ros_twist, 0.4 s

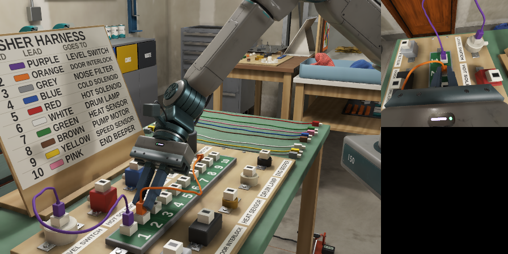R 696 192 60, 38 62 -68, 85 -52 0, 13. Base. Camera 672 871 417, -9 -95 -30, -100 9 0

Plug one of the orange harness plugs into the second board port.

twist: {linear: {x: 0.002, y: 0.006, z: 0.001}, angular: {x: -0.10, y: 0.07, z: -0.02}}
gripper: {position: 0.000}
cmd_vel: {linear: {x: 0.000, y: 0.000}, angular: {z: 0.000}}
